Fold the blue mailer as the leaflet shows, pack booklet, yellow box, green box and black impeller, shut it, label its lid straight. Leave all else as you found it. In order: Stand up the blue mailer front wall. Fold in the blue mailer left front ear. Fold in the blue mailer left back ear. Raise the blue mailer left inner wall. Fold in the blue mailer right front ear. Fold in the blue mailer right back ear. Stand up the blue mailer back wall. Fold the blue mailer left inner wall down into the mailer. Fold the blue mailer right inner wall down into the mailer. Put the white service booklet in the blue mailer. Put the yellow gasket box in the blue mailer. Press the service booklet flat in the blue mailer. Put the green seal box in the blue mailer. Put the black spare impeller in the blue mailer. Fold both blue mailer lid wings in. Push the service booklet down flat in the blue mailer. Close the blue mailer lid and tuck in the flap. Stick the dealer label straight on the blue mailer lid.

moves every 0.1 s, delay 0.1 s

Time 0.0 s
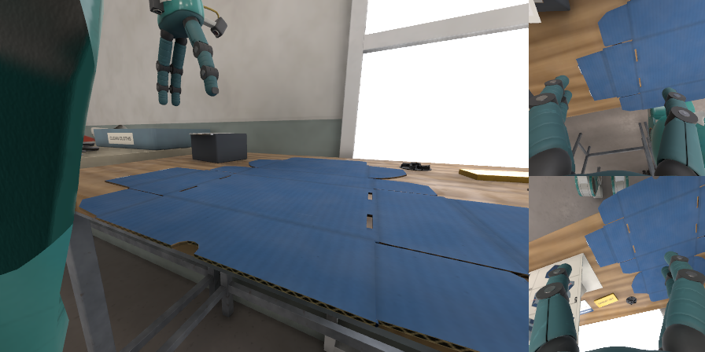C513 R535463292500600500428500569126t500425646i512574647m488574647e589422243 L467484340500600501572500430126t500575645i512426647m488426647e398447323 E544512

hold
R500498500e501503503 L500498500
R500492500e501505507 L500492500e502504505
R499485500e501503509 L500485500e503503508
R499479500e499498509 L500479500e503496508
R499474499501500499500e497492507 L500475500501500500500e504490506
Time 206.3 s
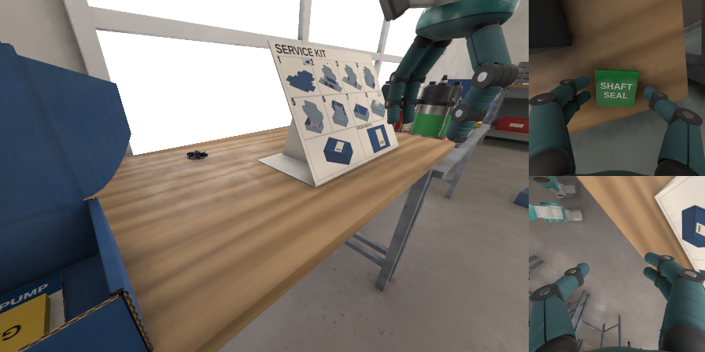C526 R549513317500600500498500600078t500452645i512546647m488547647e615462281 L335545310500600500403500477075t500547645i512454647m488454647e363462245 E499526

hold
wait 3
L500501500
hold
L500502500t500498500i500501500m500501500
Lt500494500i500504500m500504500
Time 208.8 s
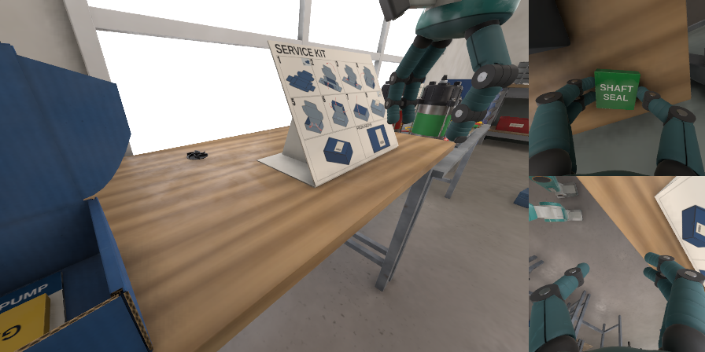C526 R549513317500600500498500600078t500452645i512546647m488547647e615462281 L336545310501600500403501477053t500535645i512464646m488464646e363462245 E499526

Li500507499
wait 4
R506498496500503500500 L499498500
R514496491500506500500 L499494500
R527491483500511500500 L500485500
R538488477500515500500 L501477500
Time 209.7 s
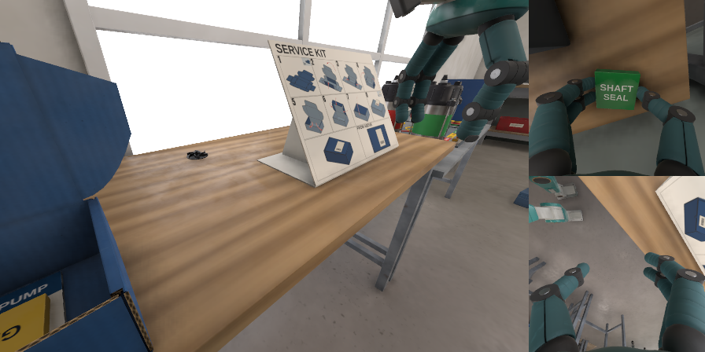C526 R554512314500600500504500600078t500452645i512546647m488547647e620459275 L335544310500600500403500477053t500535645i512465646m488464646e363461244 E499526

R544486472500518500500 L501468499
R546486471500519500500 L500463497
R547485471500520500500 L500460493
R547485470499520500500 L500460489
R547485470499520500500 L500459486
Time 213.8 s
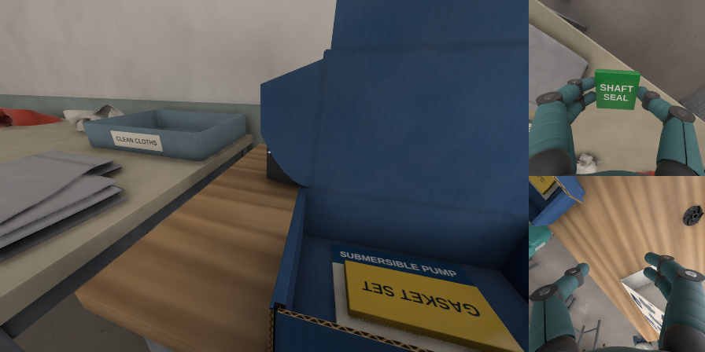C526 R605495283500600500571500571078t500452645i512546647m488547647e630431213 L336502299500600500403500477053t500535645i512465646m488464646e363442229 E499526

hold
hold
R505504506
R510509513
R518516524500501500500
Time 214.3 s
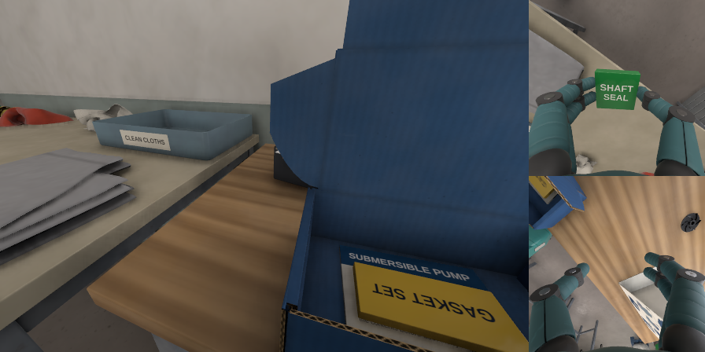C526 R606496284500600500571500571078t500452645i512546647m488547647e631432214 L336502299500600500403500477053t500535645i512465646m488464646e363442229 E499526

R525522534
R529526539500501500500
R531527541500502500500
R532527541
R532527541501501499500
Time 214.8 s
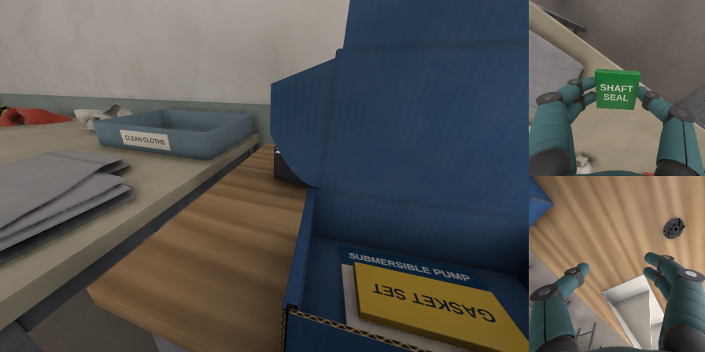C526 R621509303499600499573501569078t500452645i512546647m488547647e635441233 L336502299500600500403500477053t500535645i512465646m488464646e363442229 E499526

R532527542501501499500
R531527542501502499500
R530527541
R528524537
R521518528500501499500
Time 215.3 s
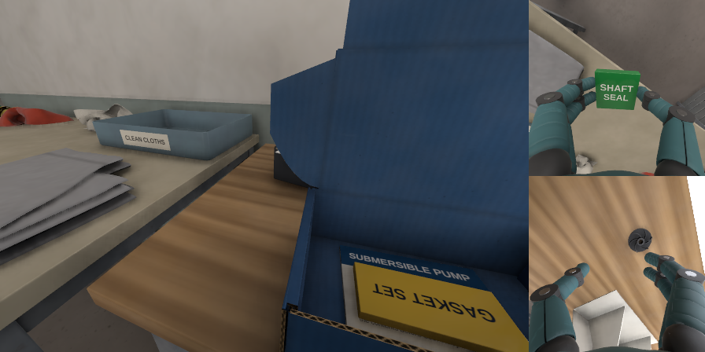C526 R637524325499600500574501567078t500452645i512546647m488547647e633456253 L336502299500600500403500477053t500535645i512465646m488464646e363442229 E499526

R513511519
R506504509
hold
hold
R500500500
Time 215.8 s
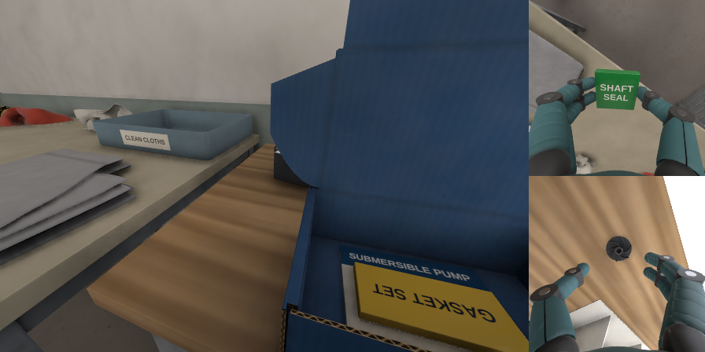C526 R642528332500600499575500566078t500452645i512546647m488547647e631460259 L336502299500600500403500477053t500535645i512465646m488464646e363442229 E499526

hold
hold
hold
R500500501
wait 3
R500504500
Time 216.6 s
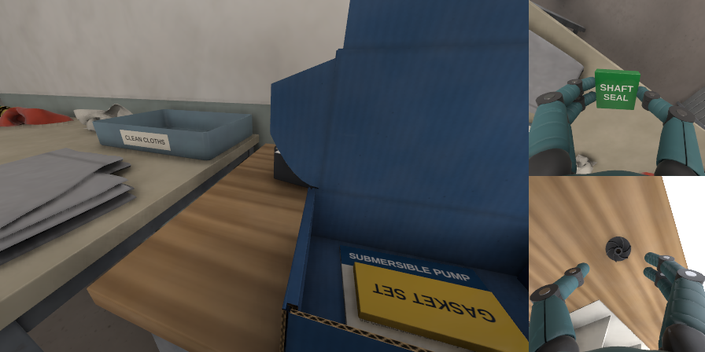C526 R642528332500600500575500566078t500452645i512546647m488547647e631460259 L336502299500600500403500477053t500535645i512465646m488464646e363442229 E499526

R500510500e499499501
R501519500
R502525502
R501528501
R501524500
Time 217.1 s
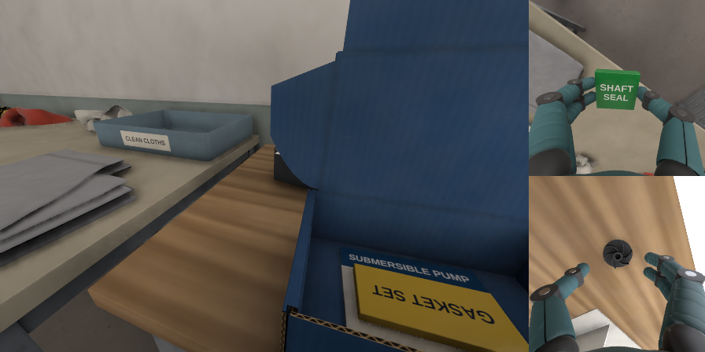C526 R643539332500600499575500566078t500452645i512546647m488547647e630464261 L336503299500600500403500477053t500535645i512465646m488464646e363442229 E499526

R501520500
R501516500
R500510500
R500506500
hold
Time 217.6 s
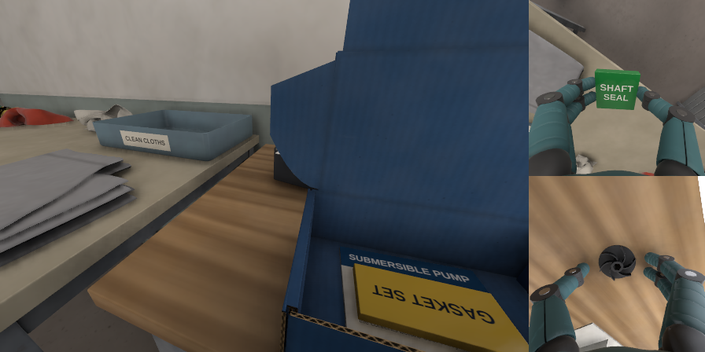C526 R643547332500600500575500566078t500452645i512546647m488547647e630468262 L336502299500600500403500477053t500535645i512465646m488464646e363442229 E499526

R500501500
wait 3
R500500500
R500501500t500503500i500498500m500498500
Rm500497500
R500502500m500498500
Rt500502500i500498500m500498500
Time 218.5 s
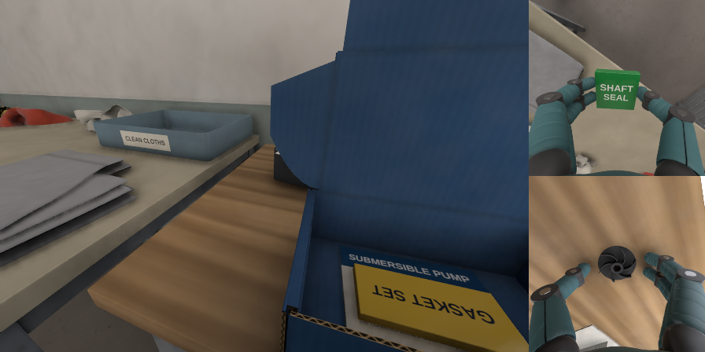C526 R643547332500600500575500566074t500454645i512545647m488545647e630468262 L336502299500600500403500477053t500535645i512465646m488464646e363442229 E499526

R500501500t500503500i500497500m500497500
R500501500i500498500
Rt500506500i500495500m500495500
R500502500t500508500i500492500m500494500
Rt500506500i500494500m500495500
Rt500507500i500492500m500493500
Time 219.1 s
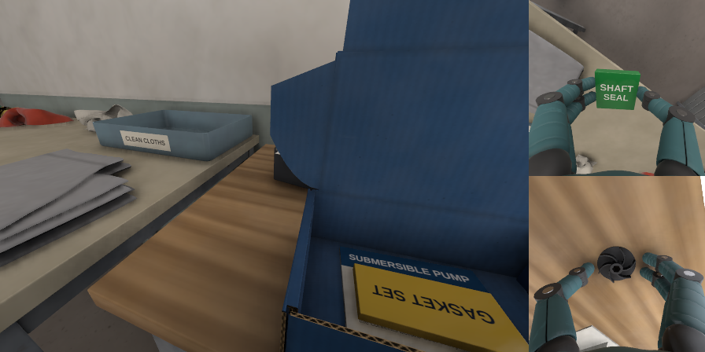C526 R643547333501600500575500566062t500462645i512542647m488540647e630468262 L336503299500600500403500477053t500535645i512465646m488464646e363442229 E499526

R499501499i500493500
Rt500506499i500492499m500493499
Rt500507499i500491499m500492499
Rt500507499i500492499m500492499
R500501500
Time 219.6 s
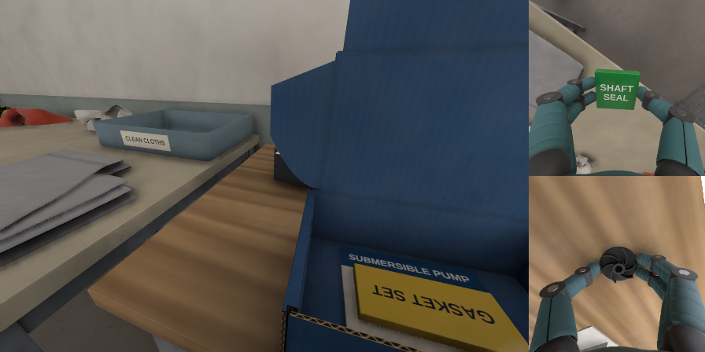C526 R643548332500600500575500566049t500468645i512533646m488534646e630468262 L336503299500600500403500477053t500535645i512465646m488464646e363442229 E499526

Rt500507499i500495500m500492500
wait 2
R500499500m500493499 L508500502500504500500
R500496500 L519501504500508500500
R500490500 L532502506500514500500
R500483500 L544502508500520500500
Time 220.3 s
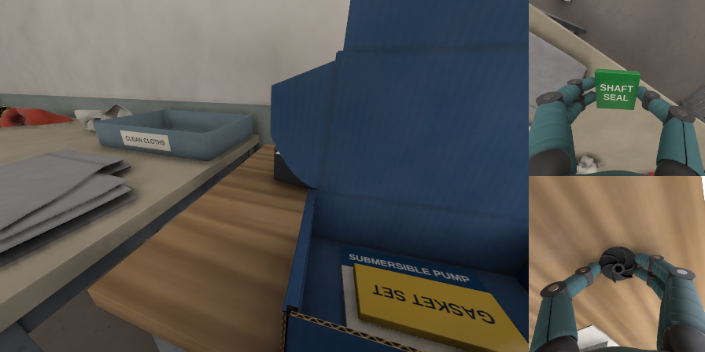C526 R643546332500600499575500566048t500468645i512533646m488533647e630467261 L341503300500600500401500485053t500535645i512465646m488464646e364441228 E499526

R500476500 L552503510500523499500
R499472500500499500500 L556503511500525499500
R494471499500497500500 L557503512500526499500
R488475498500493501500 L555503511500525500500
R480479496500489500500 L556504511500525499500
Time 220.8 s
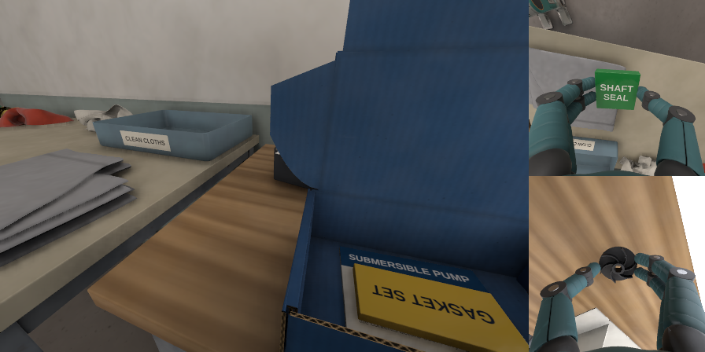C526 R641533332500600500572500569048t500468645i512533646m488533647e631461259 L370504306500600500405500530053t500535645i512465646m488464646e363443232 E499526

R473482495500486500500 L557504511500525499500
R470484495500484500500 L557503511500525499500
R469486495500483501500 L555503511500525500500
R469485495500483501500 L556503511500526500500e508518536
R469485495499483500500 L557503511500526499500e511517539
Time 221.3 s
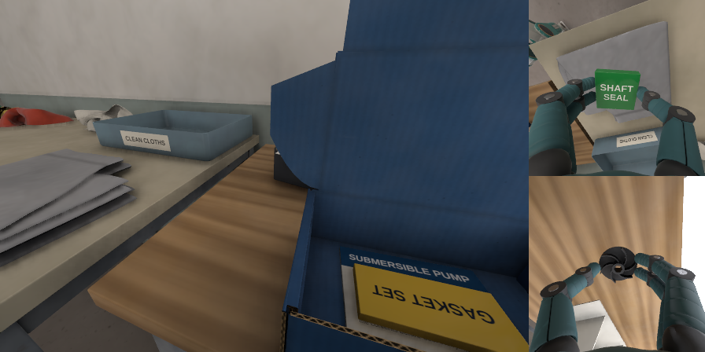C526 R626524329500600500550500587048t500468645i512533646m488533647e632456255 L401506312500600500429500570053t500535645i512465646m488464646e365453249 E499526

R469485495500484500500 L556503511500525499500
R469486494500484501500 L555504511500525500500
R469484495500483501500 L556502511500525499500
R469486495499483500500 L556504511500525499500
R470487496500484500500e496494505 L553504511500524500500
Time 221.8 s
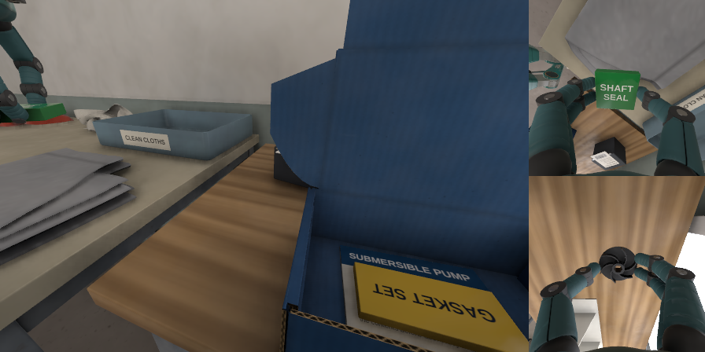C526 R609515327500600500521500598048t500468645i512533646m488533647e632454255 L431508318500600500470500595053t500535645i512465646m488464646e377463272 E499526

R474488496500486500500e497495505 L548503509500521500500
R481490496500490501500 L537502507501516499500
R488494497499493501500 L523501504501511500500
R494497499 L511500502
R498499500500499500500
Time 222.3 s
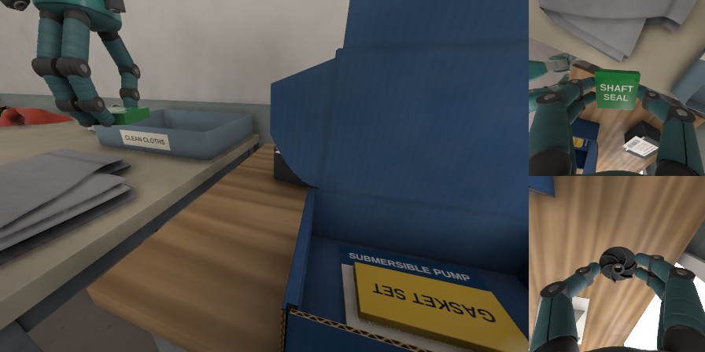C526 R599510325500600500501500600048t500468645i512533646m488533647e631453257 L451509321500600500501500600053t500535645i512465646m488464646e389466284 E499526

R500500500 L500501500500500499500
L500500500
hold
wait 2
L499500500
hold
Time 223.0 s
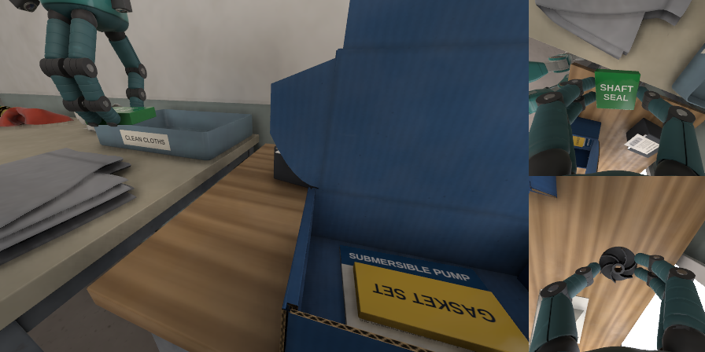C526 R598510325500600500500500600048t500468645i512533646m488533647e631453257 L452509322500600500501500600053t500535645i512465646m488464646e389466284 E499526

L499500499
hold
L500500500
hold
B497500498
B487499490
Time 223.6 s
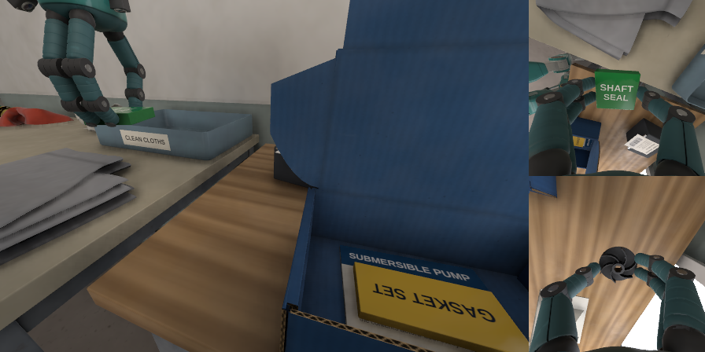C526 R598510325500600500500500600048t500468645i512533646m488533647e631453256 L451509322500600500501500600053t500535645i512465646m488464646e388466283 E499526

B473498477
L501498496500500501500 B460498466
B449498457
B442498451
B439498448
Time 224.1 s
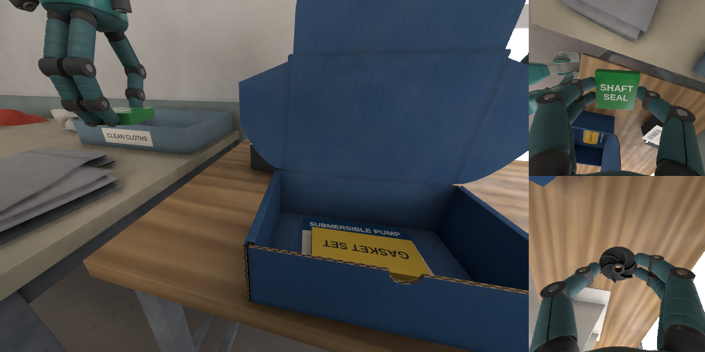C526 R598510325500600500500500600048t500468645i512533646m488533647e632453251 L451509322500600500501500600053t500535645i512465646m488464646e391466283 E499526

B440498449
B444498453
B451498458
B462498467
B475499478
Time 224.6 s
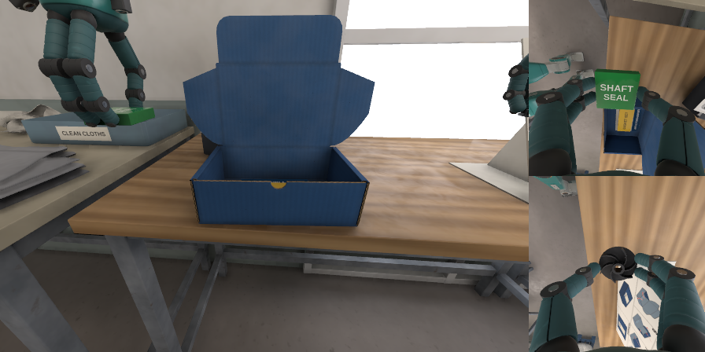C526 R598509325499600500500500600048t500468645i512533646m488533647e631453255 L451509322499600500501500600053t500535645i512465646m488464646e390466284 E499526

B488500490
hold
hold
L500500501
hold
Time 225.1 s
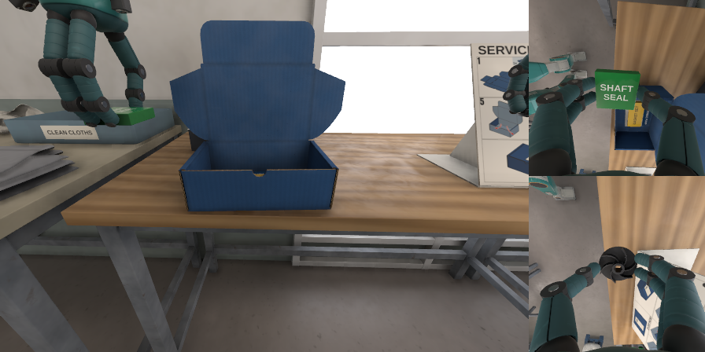C526 R598510325500600500500500600048t500468645i512533646m488533647e631453257 L451509322500600500501500600053t500535645i512465646m488464646e389466284 E499526

hold
hold
hold
R493500501 L505502503
R485501502 L512504506
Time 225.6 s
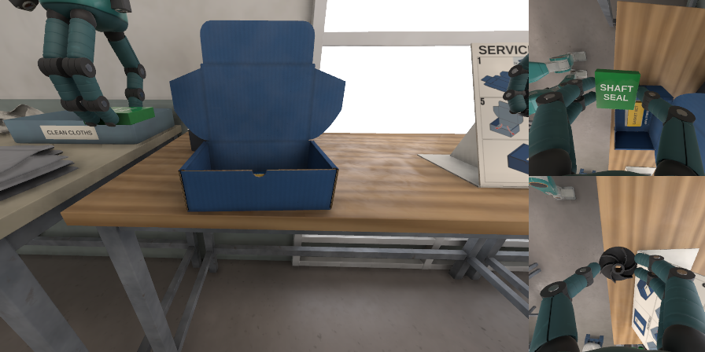C526 R598510325500600500501500600048t500468645i512533646m488533647e631453258 L451509322500600500501500600053t500535645i512465646m488464646e389466285 E499526

R472502504 L521507511
R461503505500499500500 L530510515500499500500
R453503506 L536512518
R449503506500499500500 L539512520501499500500
R448503506500499500500 L539512520
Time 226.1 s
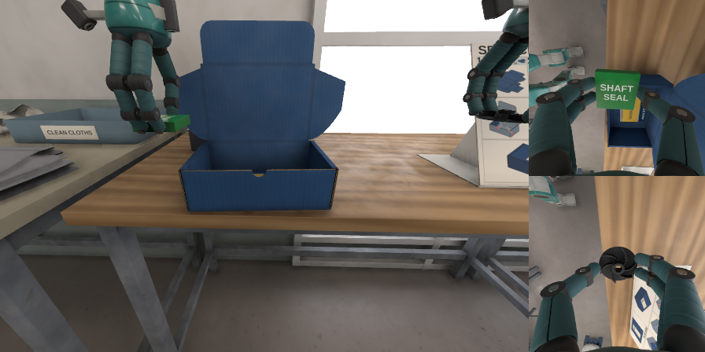C526 R579511327500600500499500600048t500468645i512533646m488533647e624458270 L466514329500600499500501600053t500535645i512465646m488464646e405470294 E499526

R448504506500499500500e475507532 L539512520501499500500
R451504506500499500500e474505530 L537512519
R456503505500499500500 L533511517501499499500
R468502503 L525509512500499499500
R480500502 L515504508
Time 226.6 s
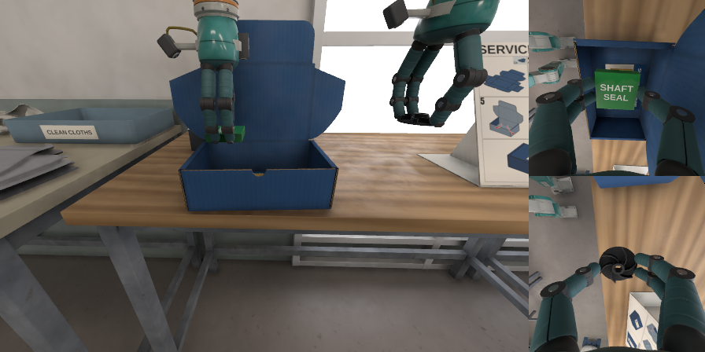C526 R553512330500600500497500600048t500468645i512533646m488533647e611461285 L486520339500600500498500600053t500535645i512465646m488464646e424472301 E499526

R491501501 L507502503
hold
hold
hold
hold
hold
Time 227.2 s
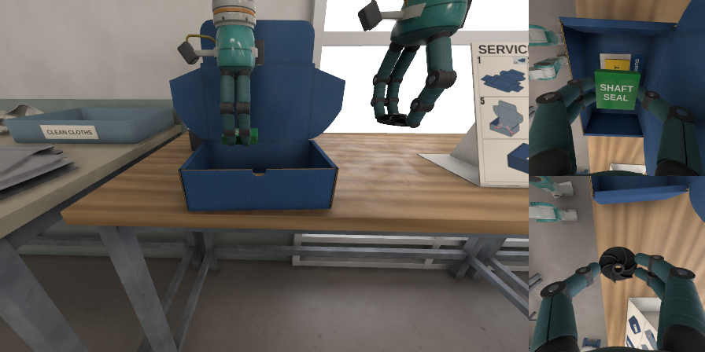C526 R550513330500600500497500600048t500468645i512533646m488533647e609461286 L488521341500600500498500600053t500535645i512465646m488464646e425472301 E499526

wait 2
L500507500
L500515500
R501500500 L500525500
L500530501
L500531500
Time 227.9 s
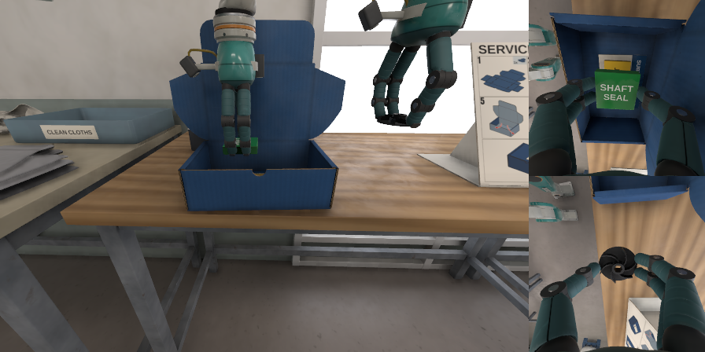C526 R550513330500600500498500600048t500468645i512533646m488533647e610461286 L488528341500600500498500600053t500535645i512465646m488464646e426477301 E499526

L500527500t500494499i500505499m500505499
L499520500t500498500i500502500m500502500
L500514500t500501500i500499500m500499500
L500508500t500502500i500498500m500498500
Lt500503500i500496500m500496500
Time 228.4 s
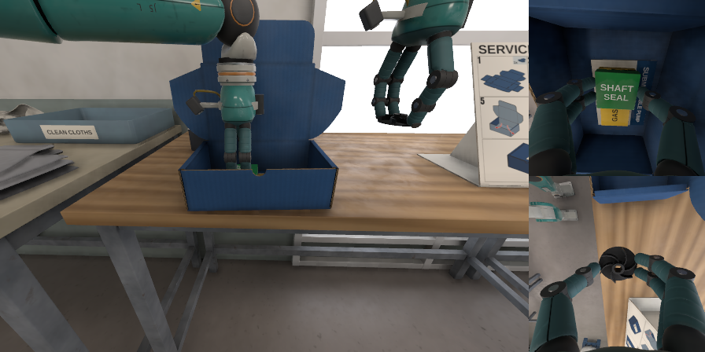C526 R550513330500600500497500600048t500468645i512533646m488533647e610461286 L488540341500600500497500600055t500537646i512464646m488464646e426482300 E499526

L500500500500501500500t500504500i500495500m500495500
Lt500506500i500495500m500495500
L500499500500500500500
L500499500500499500500
hold
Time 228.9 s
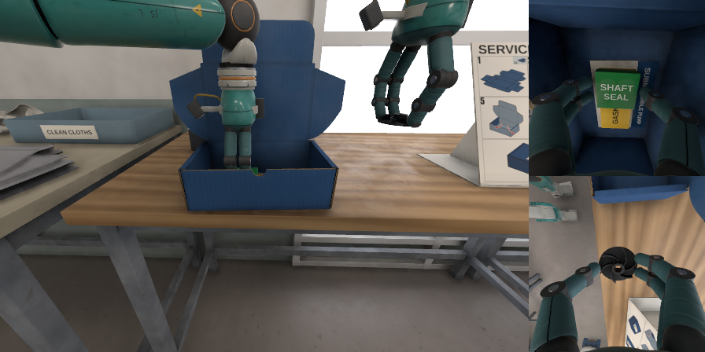C526 R550513330500600500497500600048t500468645i512533646m488533647e610461286 L488540341500600500498500600067t500543645i512458646m488458646e426482300 E499526

hold
hold
R495501501 L500497500
R489502502 L500492500
R481504503 L500482500
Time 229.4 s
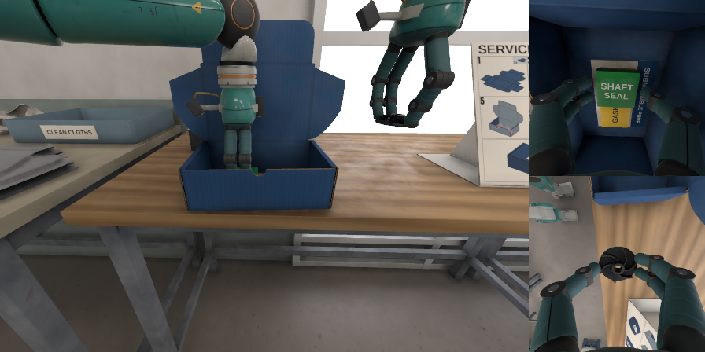C526 R548513331500600500497500600048t500468645i512533646m488533647e608462287 L488539341500600500498500600068t500543645i512458646m488458646e426481300 E499526

R474505505 L499472500
R470506506 L498463499
R468506506 L495459497
R467507506 L485465492
R468507506 L474475486
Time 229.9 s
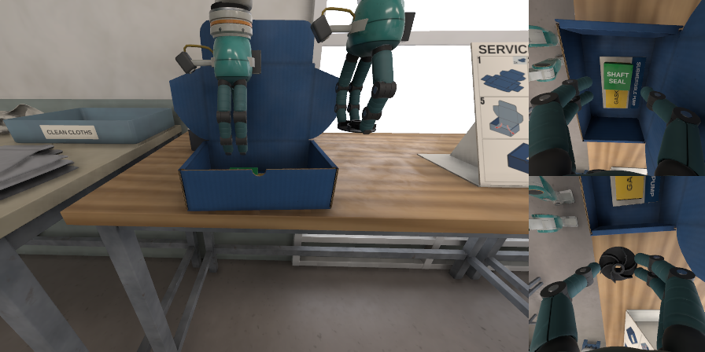C526 R532516334500600499498501600048t500468645i512533646m488533647e595465296 L485520339500600500498500600068t500543645i512458646m488458646e422472300 E499526

R467506507e473501512 L462483480
R467506507 L453489475
R466507506 L449491472
R467507506 L449492472
R469506506 L452492474
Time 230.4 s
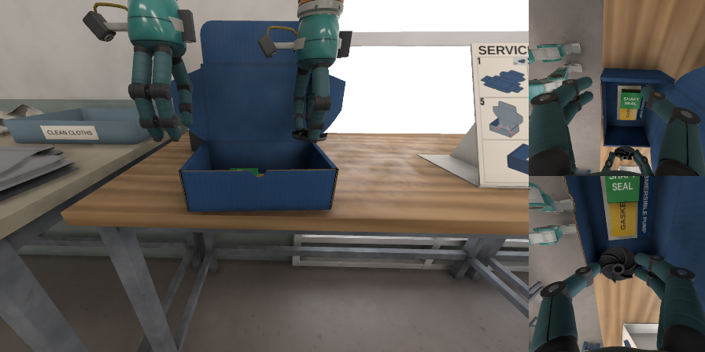C526 R514520337500600500497500600048t500468645i512533646m488533647e579467302 L461514326500600501498499600068t500543645i512458646m488458646e396469289 E499526

R472506505 L457493477
R479504504 L468495483
R487502503 L479497489
R494501501 L491498495499499500500
R499501500
